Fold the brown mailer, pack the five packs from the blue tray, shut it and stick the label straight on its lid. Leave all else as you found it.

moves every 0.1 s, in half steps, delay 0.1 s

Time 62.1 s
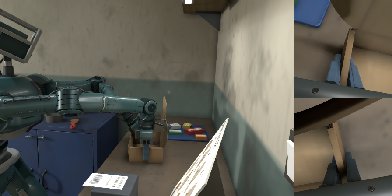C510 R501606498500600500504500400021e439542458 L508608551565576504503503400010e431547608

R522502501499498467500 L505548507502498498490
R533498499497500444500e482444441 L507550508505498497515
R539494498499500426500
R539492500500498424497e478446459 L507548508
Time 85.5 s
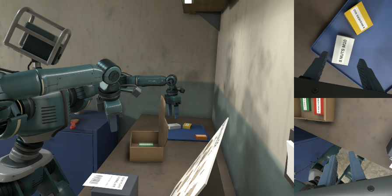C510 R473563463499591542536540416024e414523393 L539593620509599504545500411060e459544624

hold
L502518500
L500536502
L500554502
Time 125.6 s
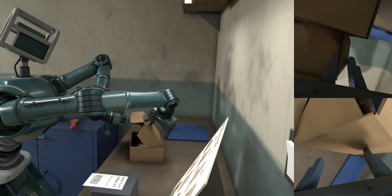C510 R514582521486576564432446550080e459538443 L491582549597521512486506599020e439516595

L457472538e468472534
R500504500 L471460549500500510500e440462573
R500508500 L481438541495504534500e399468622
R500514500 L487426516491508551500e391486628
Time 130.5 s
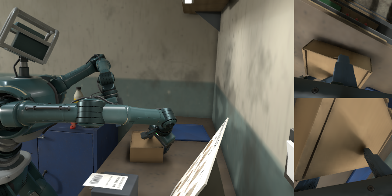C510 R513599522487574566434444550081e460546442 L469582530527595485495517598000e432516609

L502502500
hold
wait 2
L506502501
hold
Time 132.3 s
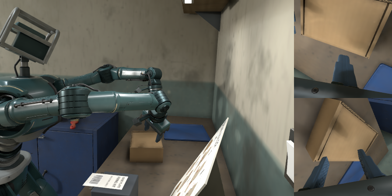C510 R504582500491577563430450551050e449534419 L517578539509596473495528596000e446531592

R420494383488482440500 L506498499
R416494382487478434500
R418496383487478434500
R421496381487478436500
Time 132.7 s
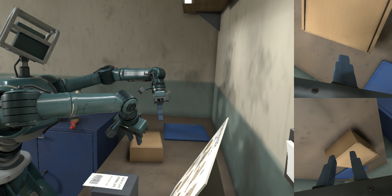C510 R488581475520579558410491543028e422536391 L518578539510596473495528596000e447531591

R424496386487480438500
R427498391486482440500
R430498393488482442500
R428498387486482442500e315610514
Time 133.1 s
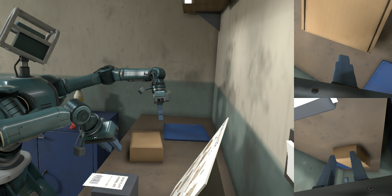C510 R473580452546569557411535529028e386558380 L518578539510596473495528596000e447531591

R426496384486482440500e319604546
R428498387486482442500e344602569
R431498391485482444500e380604583
R437502401488484448500e422590582
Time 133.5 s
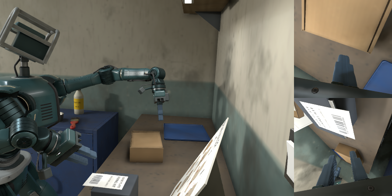C510 R458579429564549559432571515028e353581392 L517578539510596473495528596000e447531591

R447508413491486455500
R472524441494490470500e471534539
R496540471495494485500e483502513
R517546497e489480496
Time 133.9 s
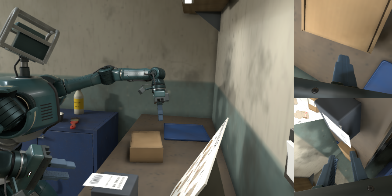C510 R452583416570536562450586507028e345590402 L518578539510596473495528596000e447532591

R522536511e496476489
R514520509e498484489
Re499494496
hold
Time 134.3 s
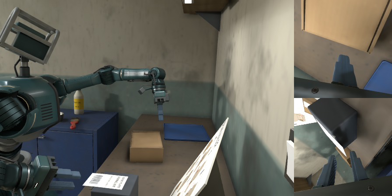C510 R455588418570536562450586507028e344587400 L518578539510596473495528596000e447532591

hold
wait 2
L498500500
R502500498 L496500499
hold
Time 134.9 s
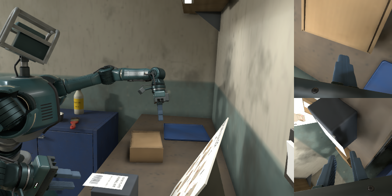C510 R455588418570536562450586506028e345586400 L517578539510596473495528596000e447531591

hold
hold
R508506510e500486492
R519512518e504474482
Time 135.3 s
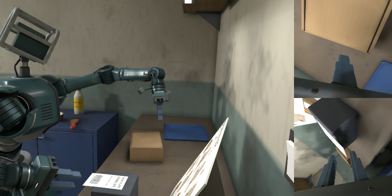C510 R456588418570536562450586506028e345585399 L517578539510596473495528596000e447531591

R529512527500498500500e515476477
R535508528
R533504527
R526502524
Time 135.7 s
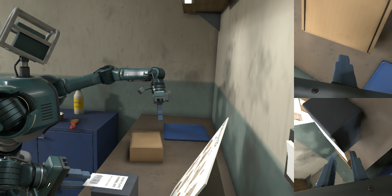C510 R462590424569536563450586506028e349582394 L517578539510596473495528596000e447531591

R516500513
hold
hold
R498500500500500498472
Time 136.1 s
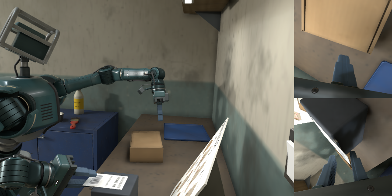C510 R464590426569536563450586506028e351581393 L517578539510596473495528596000e447531591

hold
R500500500500500500500
hold
hold
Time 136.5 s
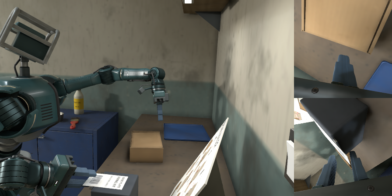C510 R464590426570535563450587506025e351581393 L517578539510596473495528596000e447531591

hold
hold
hold
hold
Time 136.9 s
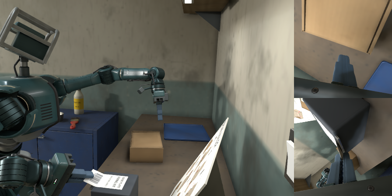C510 R464588426571534562453588506000e350581394 L517578539510596473495528596000e447531591

hold
R500512500
R502490500
R502462502
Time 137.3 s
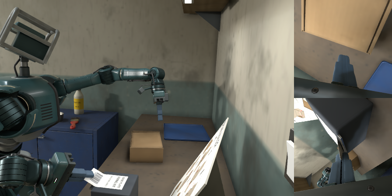C510 R464588426570534562452587506000e351581393 L517578539510596473495528596000e447531591

R504426509e516476481 L500498500
R505414517e521478480
R507420524
R509438524
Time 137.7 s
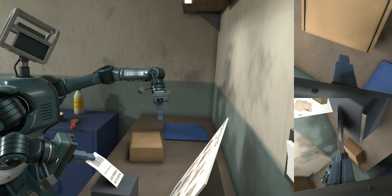C510 R465572429570536562450587506000e355576389 L517578539510596473495528596000e446531591

R505462517
hold
R500498500
hold
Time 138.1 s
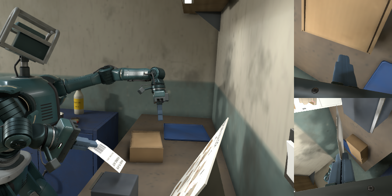C510 R465567431569536562450586506000e357574388 L517578539510596473495528596000e446531591

R501500504
R508500522500498500500 L500502500
R515500546500496500500 L502504500
R524500568500496500500 L502504500
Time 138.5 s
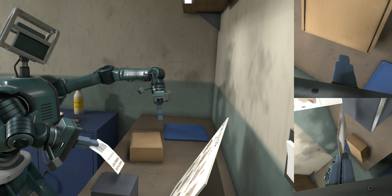C510 R467567436569536563450587505000e359572386 L517578539510596473495528596000e447531591

R529500584500496500500e550466474
R535500597500494500500e572458470
R537498606500492498500e590448472
R541498617500492500500e612436474
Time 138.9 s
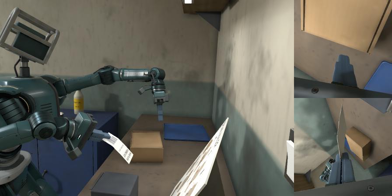C510 R474567455566536566450587503000e373563381 L517578539510596473495528596000e447532591

R543498628500492500500
R543500634502492500500
R544498632502492498500
R544498632500492498500
